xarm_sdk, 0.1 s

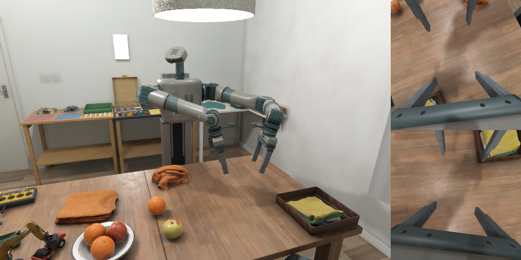R 699 62 159, 6 24 -97, 97 -25 0, 120. L 743 233 159, -6 -23 -97, -97 25 0, 120. Base. Camera 1702 -400 712, -91 28 -32, 30 96 0
right.set_servo_cartesian([699.4, 61.5, 158.8, 179.9, -14.4, 75.7])
right.set_gripper_position(795)
left.set_servo_cartesian([743.4, 233.2, 159.0, -179.9, -13.9, -104.5])
left.set_gripper_position(800)
base.move(0.0, 0.0, 0.0)

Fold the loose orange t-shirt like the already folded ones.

right.set_servo_cartesian([700.4, 61.8, 158.1, 180.0, -14.2, 75.6])
left.set_servo_cartesian([744.3, 233.7, 158.3, -180.0, -14.0, -104.5])
base.move(-15.8, -1.8, -0.7)
